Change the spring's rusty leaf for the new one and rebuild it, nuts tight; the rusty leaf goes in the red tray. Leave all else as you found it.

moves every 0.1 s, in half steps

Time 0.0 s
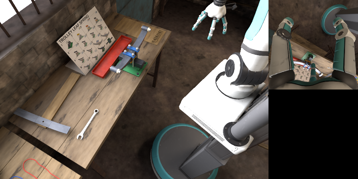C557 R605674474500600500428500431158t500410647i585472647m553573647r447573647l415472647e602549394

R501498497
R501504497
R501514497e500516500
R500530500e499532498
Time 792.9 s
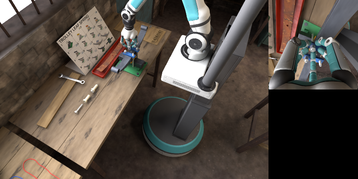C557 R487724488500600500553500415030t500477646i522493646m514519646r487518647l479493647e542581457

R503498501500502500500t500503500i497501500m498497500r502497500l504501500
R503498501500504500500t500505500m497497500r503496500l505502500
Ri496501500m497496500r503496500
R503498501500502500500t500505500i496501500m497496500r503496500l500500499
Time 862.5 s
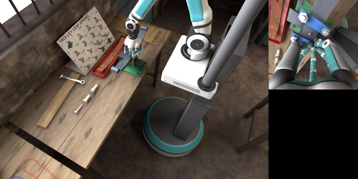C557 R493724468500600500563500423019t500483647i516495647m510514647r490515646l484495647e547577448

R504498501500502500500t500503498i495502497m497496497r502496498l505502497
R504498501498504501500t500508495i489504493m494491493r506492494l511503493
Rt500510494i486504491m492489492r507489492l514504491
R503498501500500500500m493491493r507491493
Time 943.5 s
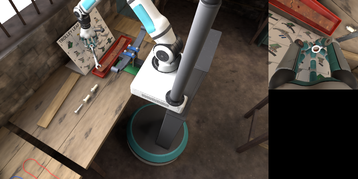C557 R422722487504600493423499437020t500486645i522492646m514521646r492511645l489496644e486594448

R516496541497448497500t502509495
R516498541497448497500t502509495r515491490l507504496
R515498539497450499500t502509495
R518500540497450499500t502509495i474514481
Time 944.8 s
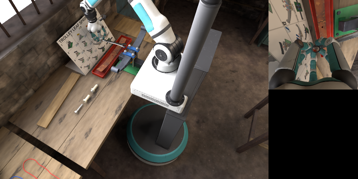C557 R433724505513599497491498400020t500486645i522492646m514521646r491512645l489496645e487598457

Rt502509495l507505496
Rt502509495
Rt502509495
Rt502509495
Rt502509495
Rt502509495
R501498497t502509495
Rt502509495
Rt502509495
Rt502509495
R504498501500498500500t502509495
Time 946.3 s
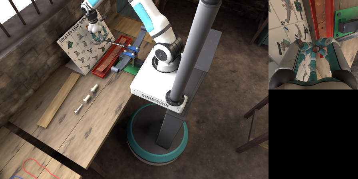C557 R434725504512599497495498400020t500486645i522492646m514521646r491512645l489497645e488598456

R515498499t502508495
R515498499500500500500t502509495
R515498499t502509495
R513498500t502508495
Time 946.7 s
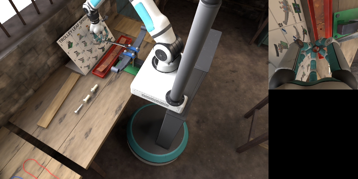C557 R437726504512599498495498400020t500486644i522492646m514521646r491512645l489497645e489597456

R513498500t502508495
R515498499t502508496
R514496497t502508496m486474481
R512496498t502508496
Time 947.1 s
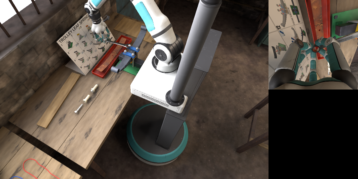C557 R439726504512599498495498400020t500486645i522492646m514521646r491512645l489497645e490595456

R513498500t502509495
R515498499t502509495
Rt502509495
Rt502509495
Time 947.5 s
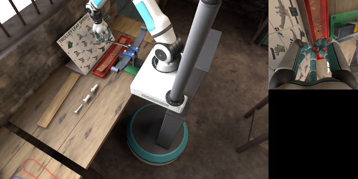C557 R441726504512599498495498400020t500486645i522492646m514521646r491512645l489497645e491595456

Rt502509495
Rt502508495
Rt502508495
R507498508500504500500t502509495
R512498517499510498500t502508496
R513498521499514498500t502508496
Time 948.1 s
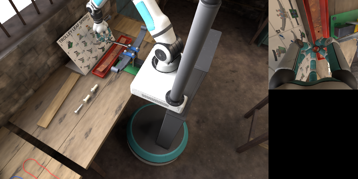C557 R442726506511599497492498400020t500486644i522492646m514521646r491512645l489497645e491595457

R513498521499514498500t502509495
R511498513t502509495
Rt502509495
Rt502508495
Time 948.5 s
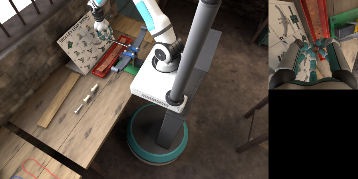C557 R443725509511599497485498401020t500486645i522492646m514521646r491512645l489497645e492596458

Rt502508495
Rt502508495
Rt502508496
Rt502508496l507505496
R506498504500504500500t502508496
R509498508500506500500t502509495i474513481
R510498509497506499500t502509495
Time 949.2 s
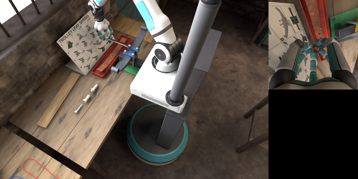C557 R443725509511599497483499401020t500486645i522492646m514521646r491512645l489497645e492596459

R510500509497506499500t502509495
R508500506t502508496
Rt502508496
Rt502508496m487473481
R504498499t502509495
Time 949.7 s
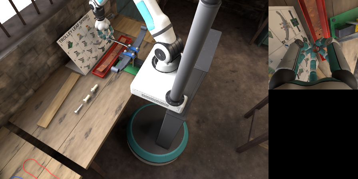C557 R444726511511599496480498402020t500486645i522492646m514521646r491512645l489497645e493596460

Rt502509495
Rt502508495
R504498501t502508495
R506498504499504498500t502508495
R509498508499506498500t502508496
R510498509500506500500t502508496
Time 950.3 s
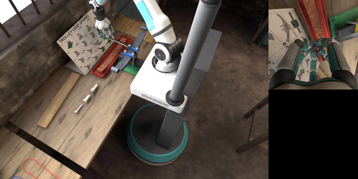C557 R445726512511599495477498403020t500486645i522492646m514521646r491512645l489497645e493596460

R510498509500506500500t502508496
Rt502508496
Rt502508496
Rt502508495
R504498501t502508495
Rt502508495
Rt502508496
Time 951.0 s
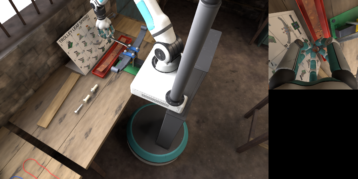C557 R445726513511599495475498403020t500486644i522492646m514521646r491512645l489497645e493597461

Rt502508496
R505498502499504498500t502508496
R509498508499506498500t502508496
R510498511499506498500t502508496
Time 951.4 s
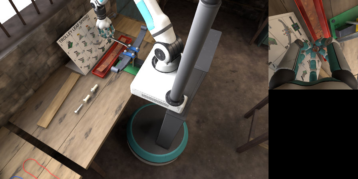C557 R446726514511599495472498404020t500486645i522492646m514521646r491512645l489497645e493597461

R510498509500506500500t502508495
Rt502508495
Rt502508495
Rt502508496
R504498501t502508496
Rt502508496
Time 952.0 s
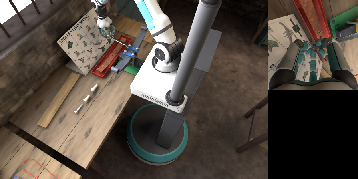C557 R447726515510599495470498405020t500486645i522492646m514521646r491512645l489497645e494597462

Rt502508496
Rt502508496
R506496504499502498500t502508495
R509496508499506498500t502508495
R510498509498506501500t502508495
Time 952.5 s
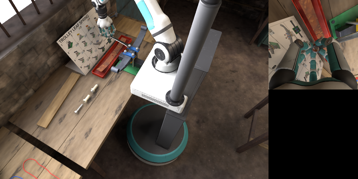C557 R447726516511599495467498406020t500486644i522492646m514521646r491512645l489497645e494597462

R510498509498506501500t502508496
R508498506t502508496l507506496
Rt502508496
Rt502508496
Rt502508496
Rt502508496
Rt502508496
R504498499499500498500t502508495
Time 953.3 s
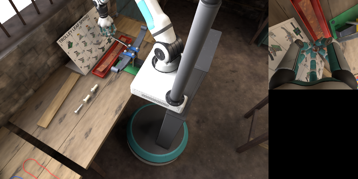C557 R448726517510599494465498406020t500486645i522492646m514521646r491512645l489497645e495597463

R505498502499502498500t502508495
R508498506500506500500t502508495
R511498509500506500500t502508496
R511498509499506498500t502508496
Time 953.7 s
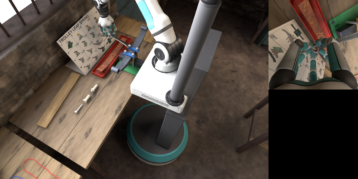C557 R449726519510599494462498408020t500486644i522492646m514521646r491512645l489497645e495598464

Rt502508496
Rt502508496
Rt502508496
Rt502508496
Rt502508495
Rt502508495
R504498501t502508495
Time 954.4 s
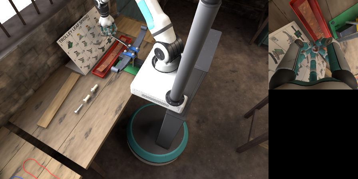C557 R450726519510599494460498408020t500486645i522492646m514521646r491512645l488497645e495598464

R508498504500502500500t502508496
R509498508500506500500t502508496
R511498509500506500500t502508496
R511498507499506498500t502508496l507505496
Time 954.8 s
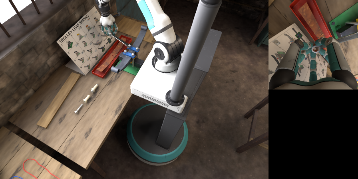C557 R451726521510599494456498410020t500486645i522492646m513521646r491512645l488497645e496598465

Rt502508496
R504498501t502508495
Rt502508495
Rt502508495
Rt502508496
Rt502508496
Rt502508496
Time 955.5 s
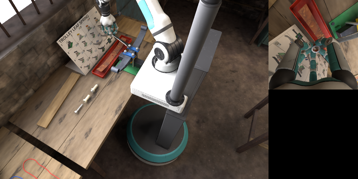C557 R452726521510599493455498411020t500486645i522492646m514521646r491512645l488497645e496598465

R505498502498502501500t502508496
R508498506498506501500t502508495
R511496507500506500500t502508495
R511496507500506500500t502508496
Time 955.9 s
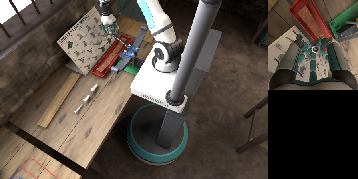C557 R453726522509599493452498412020t500486644i522492646m514521646r491512645l489497645e497598466

R508498504t502508496
Rt502508496
Rt502508496
Rt502508496
Rt502508496
Rt502508495
Rt502508495
R508498504499502498500t502508495
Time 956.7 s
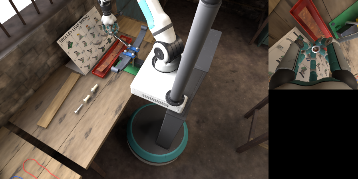C557 R453726523509599493451498413020t500486645i522492646m514521646r491512645l489497645e497598466

R511498507499506498500t502508496
R511496507500506500500t502508496
R511496507500506500500t502508496
Rt502508496
